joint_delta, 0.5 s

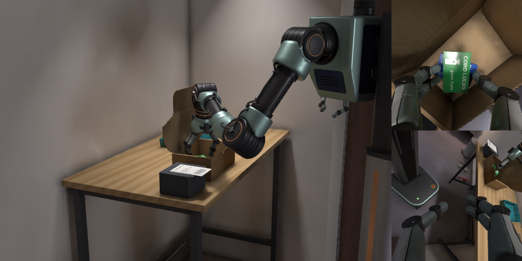R joints -9 55 132 96 -82 -14, 321 -178 190, -8 71 -70, 64 58 51, 33, tips 0 -26 145, 12 24 147, -12 24 147. L joints 0 36 115 38 -100 93, 442 354 70, 17 -3 -98, -20 -98 0, 60, tips 0 39 146, 12 -38 147, -12 -38 146. Torso joints 723. Base. Camera -876 1195 537, 83 -51 -24, -53 -85 -1

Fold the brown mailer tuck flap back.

R500501499501500499501t500500499i500500500m500500500 L555483543563447429506t500503500i500497500m500497500 B500500500
